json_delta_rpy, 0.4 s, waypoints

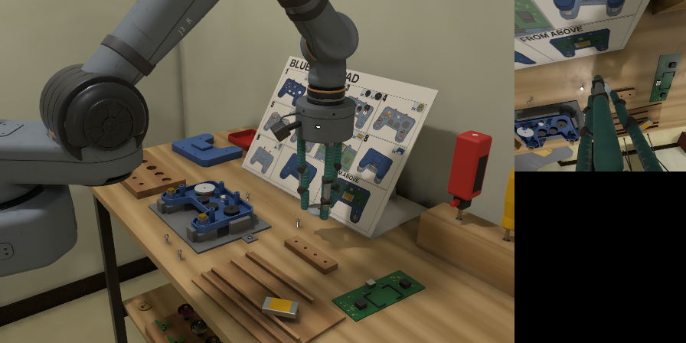R 581 -6 69, 1 0 -100, 69 -72 0, 41. Base. Camera 135 -668 486, 39 82 -41, 90 -43 0

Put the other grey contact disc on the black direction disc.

{"arm": {"position": {"x": -67.6, "y": 58.5, "z": 23.7}, "rotation": {"roll": -0.1, "pitch": 0.5, "yaw": 0.0}, "grip": 0.27}, "base": {"forward": 0.0, "left": -0.2, "turn_left": 0.0}}
